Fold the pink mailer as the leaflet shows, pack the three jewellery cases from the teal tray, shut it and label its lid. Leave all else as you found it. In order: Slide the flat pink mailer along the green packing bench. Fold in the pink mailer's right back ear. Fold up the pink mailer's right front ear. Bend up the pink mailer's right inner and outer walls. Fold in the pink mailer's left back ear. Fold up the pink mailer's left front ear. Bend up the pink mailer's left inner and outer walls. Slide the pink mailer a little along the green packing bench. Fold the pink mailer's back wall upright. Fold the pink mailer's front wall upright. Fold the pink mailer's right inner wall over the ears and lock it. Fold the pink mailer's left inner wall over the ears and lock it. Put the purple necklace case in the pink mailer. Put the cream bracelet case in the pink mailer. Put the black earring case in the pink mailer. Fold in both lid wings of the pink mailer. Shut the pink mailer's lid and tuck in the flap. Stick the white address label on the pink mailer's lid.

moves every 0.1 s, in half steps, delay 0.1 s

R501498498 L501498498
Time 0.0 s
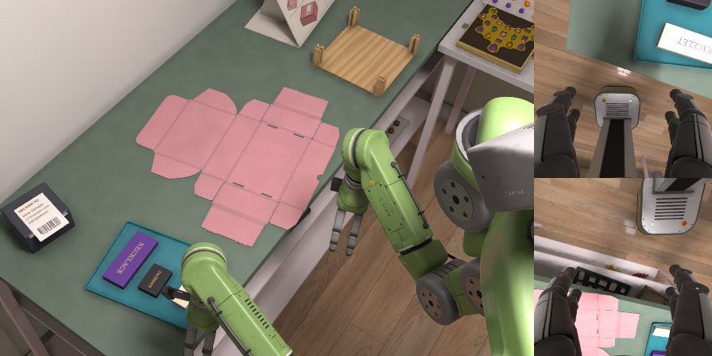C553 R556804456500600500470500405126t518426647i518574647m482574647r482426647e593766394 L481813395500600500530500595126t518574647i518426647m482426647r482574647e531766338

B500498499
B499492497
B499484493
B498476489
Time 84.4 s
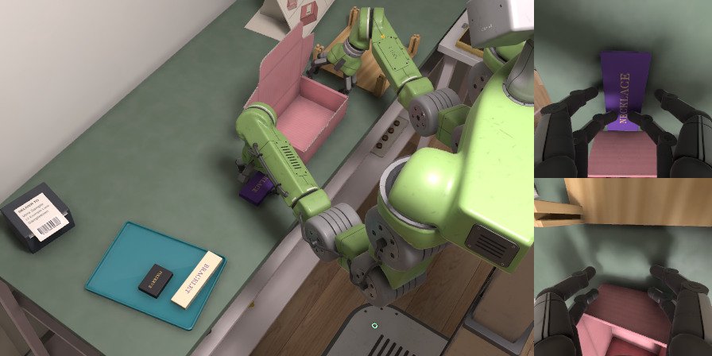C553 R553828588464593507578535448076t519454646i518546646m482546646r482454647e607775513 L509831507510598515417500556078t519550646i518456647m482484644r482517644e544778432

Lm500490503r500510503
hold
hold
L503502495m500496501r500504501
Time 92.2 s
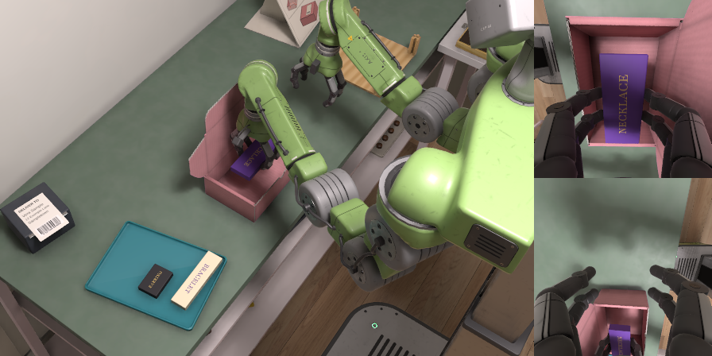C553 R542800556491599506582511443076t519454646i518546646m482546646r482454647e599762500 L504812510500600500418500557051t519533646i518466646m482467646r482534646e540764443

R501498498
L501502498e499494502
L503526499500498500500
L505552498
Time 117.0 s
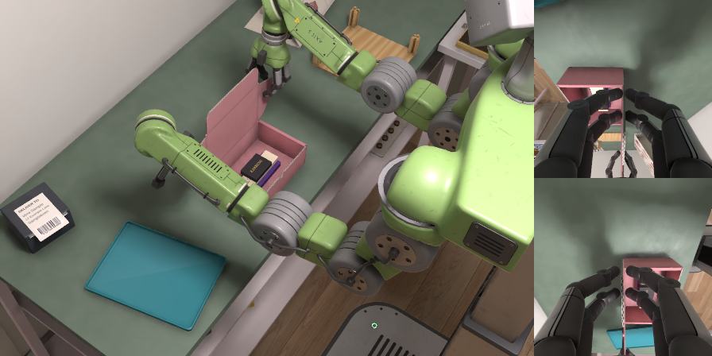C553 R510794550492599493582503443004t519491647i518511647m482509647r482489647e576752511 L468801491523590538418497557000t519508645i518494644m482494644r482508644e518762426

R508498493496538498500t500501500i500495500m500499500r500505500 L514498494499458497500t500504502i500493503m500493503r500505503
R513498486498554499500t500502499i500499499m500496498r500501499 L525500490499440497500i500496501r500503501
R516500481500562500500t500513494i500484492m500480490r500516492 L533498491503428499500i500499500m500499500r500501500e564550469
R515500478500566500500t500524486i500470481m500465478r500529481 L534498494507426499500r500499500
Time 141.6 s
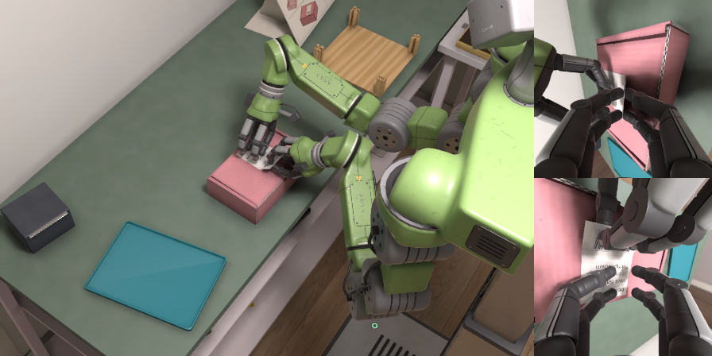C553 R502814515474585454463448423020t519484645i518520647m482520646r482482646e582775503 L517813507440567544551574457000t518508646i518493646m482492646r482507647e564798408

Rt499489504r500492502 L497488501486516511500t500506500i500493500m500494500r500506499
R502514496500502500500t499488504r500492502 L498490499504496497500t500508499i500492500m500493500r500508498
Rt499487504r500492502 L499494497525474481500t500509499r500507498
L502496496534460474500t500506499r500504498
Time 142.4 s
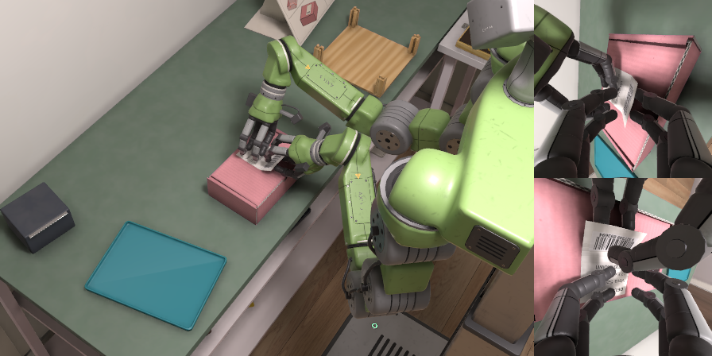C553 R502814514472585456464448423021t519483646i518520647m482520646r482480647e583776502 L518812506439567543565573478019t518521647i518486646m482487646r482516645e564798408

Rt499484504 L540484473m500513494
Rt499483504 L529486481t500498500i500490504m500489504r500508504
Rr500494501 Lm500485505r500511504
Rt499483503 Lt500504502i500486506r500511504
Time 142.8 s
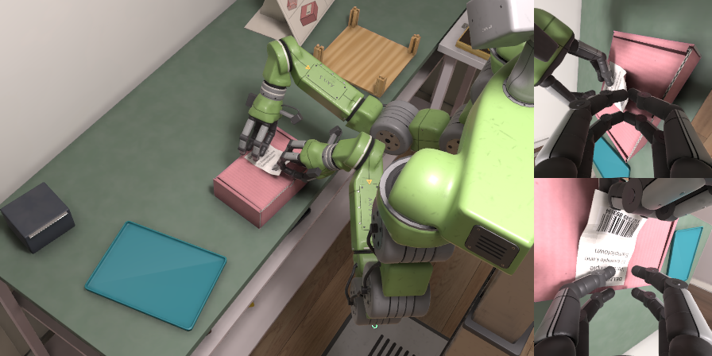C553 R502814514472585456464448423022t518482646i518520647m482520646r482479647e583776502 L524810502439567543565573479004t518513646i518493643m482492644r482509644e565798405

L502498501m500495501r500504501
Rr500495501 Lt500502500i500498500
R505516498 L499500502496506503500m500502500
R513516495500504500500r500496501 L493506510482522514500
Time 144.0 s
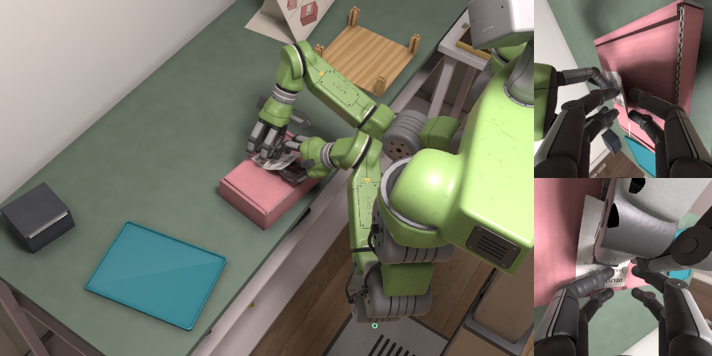C553 R507814512468585458459448425023t518481646i518520647m482520646r482478647e589780498 L522811505440567544539573444016t518516647i518484646m482484647r482517647e565798406

Rr500499500 L501498498538456472500
Rt502484504r500499500 L501498498538458472500
L504500495534462474500
L514498489520476485500
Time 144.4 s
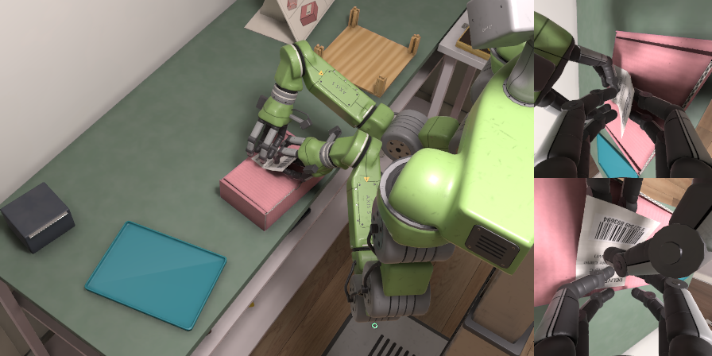C553 R507814512468585458459448425023t518481646i518520647m482520646r482479647e589780498 L522811505440567543564573476016t518516647i518484646m482484647r482516647e565798407

Rt502485504r500500501 L524494478
Rt501485504r500501500 L531490473502500501500
L531492473
L521494484
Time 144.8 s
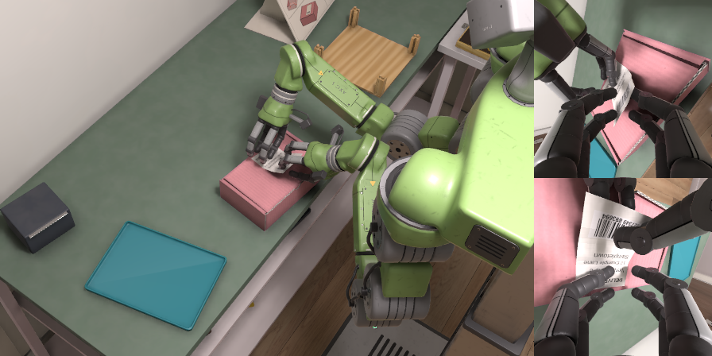C553 R507814512469585458459448425023t519481646i518520647m482520646r482479647e589780498 L527810501440567544571570490016t518516647i518484646m482484647r482516647e565798402

L508498493
hold
hold
hold
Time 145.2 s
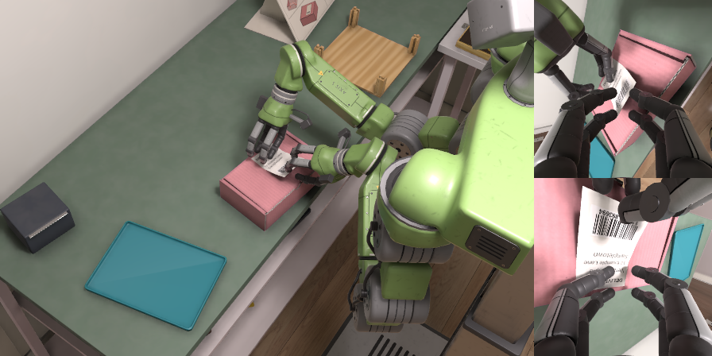C553 R507814512469585458459448425023t519481646i518520647m482520646r482480647e589780498 L529809499440567544570570490016t518516647i518484646m482484647r482516647e565798401

hold
L500500500
L502500501
hold
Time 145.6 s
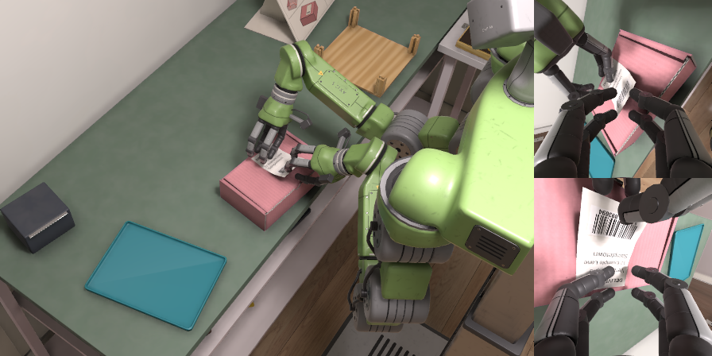C553 R507814512469585458459448425023t519481646i518520647m482520646r482480647e589780498 L529810499440567544570570490016t518516647i518484646m482484647r482516647e565798401

Rt500485504
hold
hold
R504502495 L493488472
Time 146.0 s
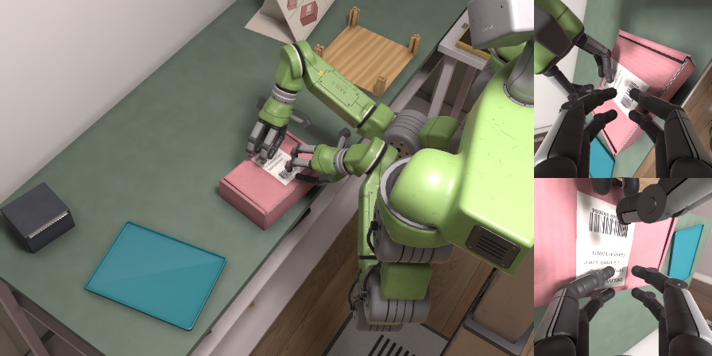C553 R507814512469585458459448425023t519481646i518520647m482520646r482480647e589780498 L529810499440567544570570490016t518516647i518484646m482484647r482516647e566798401

R504482495 L484472432
R514470489 L463466407
R531466477t500492501 L439468404500500500500e510498427
R542476467500502500500t500507498 L423472410e522496440
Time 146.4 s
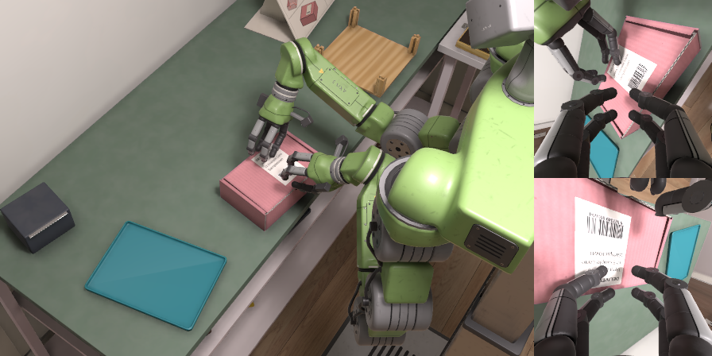C553 R509810511469585458458448425036t519468650i518520647m482520646r482480647e591780497 L523804485440567544571570490016t518516647i518484646m482484647r482516647e566798388

R546488464500502500500t500512497 L418476416e532494456
R542502467500502500500t500511498 L433482437e530492474
R537518469500502500500 L460490463e519494489
R526526477 L483496485e509496495
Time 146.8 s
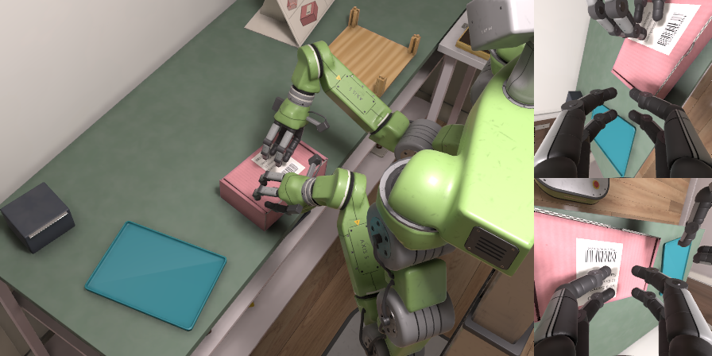C553 R517808504468585459457448426026t519478647i518520647m482520646r482480647e598782492 L509800471441567544571570490016t518516647i518484646m482484647r482516647e571797382

R512528488 Le503500499
R504526497
R501524498
R501502498
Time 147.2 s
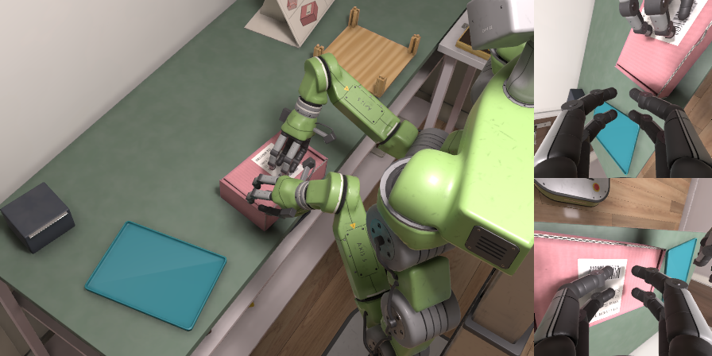C553 R520814502468585459457448426023t519481647i518520647m482520646r482480647e603785489 L507800469440567544571570490016t518516647i518484646m482484647r482516647e572796381

R503472499
R510444520499502497500
R523428553501502494500
R534434583502500492500
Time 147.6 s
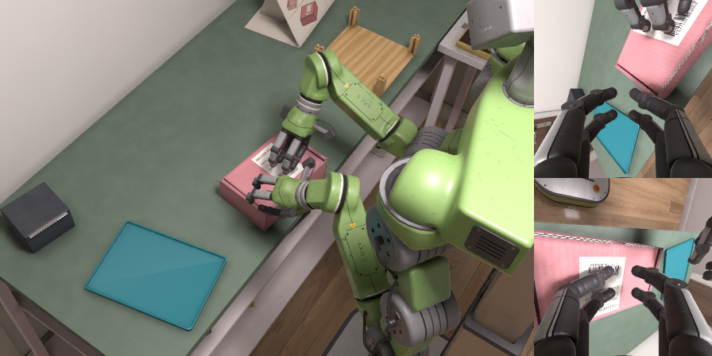C553 R522807505469586459456449427024t519480647i518520647m482520646r482480647e600781492 L506800469440567544571570490016t518516647i518484646m482484647r482516647e572796381

R541450600502500492500e489424541 Le500502500
R545464606501500494500e498416541 Le500504500
R546472607503500495500e499418544 Le499504502
R539480590
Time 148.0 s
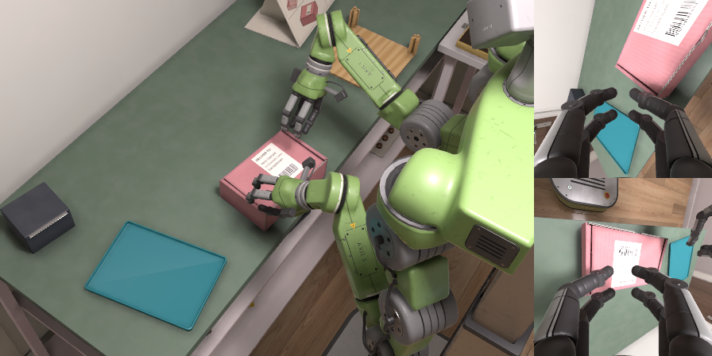C553 R529797523473587459453451426024t519480647i518520647m482520646r482480647e599768499 L507800469440567544571570490016t518516647i518484646m482484647r482516647e572797381

R527488559502500496500
R515494529
R506496510
hold
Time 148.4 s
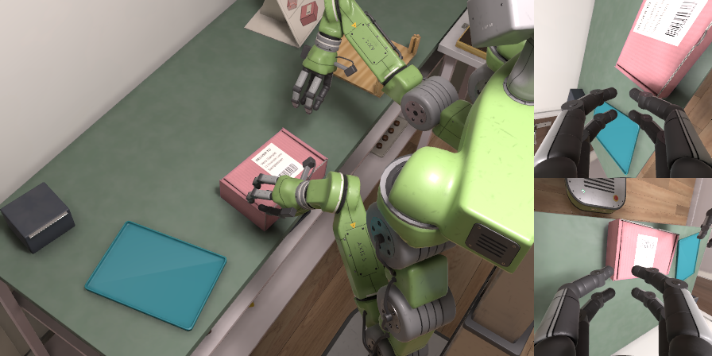C553 R535795538475588460452452426024t519480647i518520647m482520646r482480647e599759505 L507800469440567544571570490016t518516647i518484646m482484647r482516647e572797382

hold
hold
hold
hold
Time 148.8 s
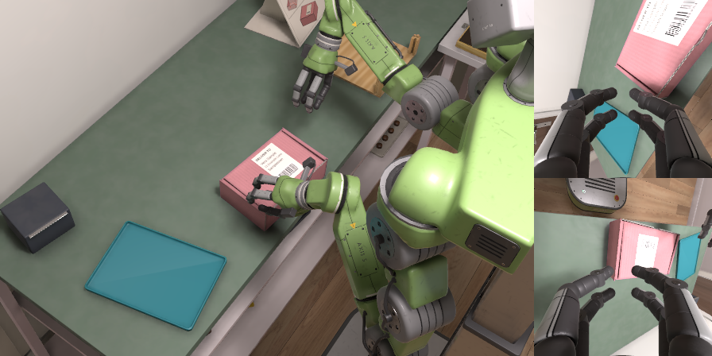C553 R535795537475588460452453426024t519480647i518520647m482520646r482480647e599759505 L507800469440567544571570490016t518516647i518484646m482484647r482516647e572797382

hold
hold
hold
hold
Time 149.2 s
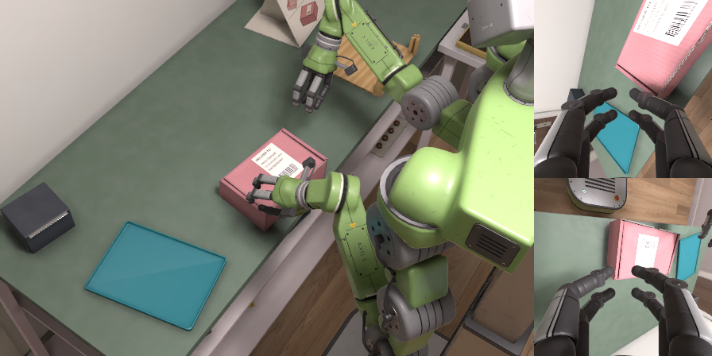C553 R535795537475588460452453426024t519480647i518520647m482520646r482480647e599759505 L507800469440567544571570490016t518516647i518484646m482484647r482516647e572797382

hold
hold
hold
hold
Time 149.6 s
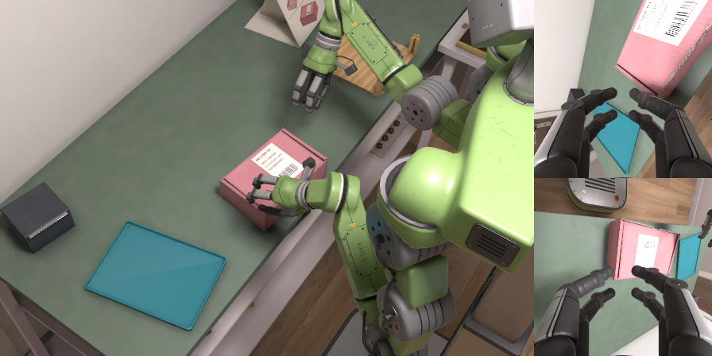C553 R535795537475588460452453426024t519480647i518520647m482520646r482480647e599759505 L507800469440567544571570490016t518516647i518484646m482484647r482516647e572797382

done
